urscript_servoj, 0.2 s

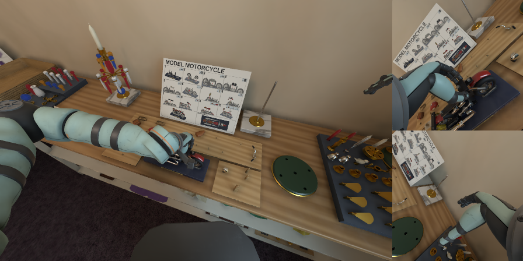R joints -18 90 57 114 124 -101 52, 377 -457 1148, 0 1 -100, 100 0 0, 81, tips 13 -10 103, 18 89 104, 3 90 105. L joints 83 45 -85 128 62 -86 114, 409 18 908, 0 -4 -100, -92 38 -2, 28, tips 13 -19 104, 20 -59 105, 6 -59 105. Torso joints 243. Base. Head -2 44. Camera 139 -5 1363, 62 -2 -78, -3 -100 0
servoj([-0.3143, 1.5747, 0.9876, 1.9890, 2.1570, -1.7657, 0.9088]) # right
rq_move(0) # right
set_thumb([0.013, -0.010, 0.103]) # right
set_index([0.018, 0.089, 0.104]) # right
set_middle([0.003, 0.090, 0.105]) # right
servoj([1.4495, 0.7930, -1.4822, 2.2274, 1.0893, -1.5034, 1.9812]) # left
rq_move(166) # left
set_thumb([0.013, -0.019, 0.104]) # left
set_index([0.020, -0.059, 0.105]) # left
set_middle([0.006, -0.059, 0.105]) # left
set_torso([0.243])
set_base([0.000, 0.000, 0.0000])
set_head([-0.0340, 0.7689])

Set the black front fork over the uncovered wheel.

servoj([-0.3142, 1.5750, 0.9865, 1.9883, 2.1566, -1.7648, 0.9078]) # right
servoj([1.4338, 0.7798, -1.4926, 2.2281, 1.0534, -1.5307, 2.0140]) # left
rq_move(213) # left
set_thumb([0.014, -0.027, 0.102]) # left
set_index([0.019, -0.055, 0.104]) # left
set_middle([0.006, -0.055, 0.103]) # left
set_base([0.000, 0.000, 0.0001])
set_head([-0.0325, 0.7689])
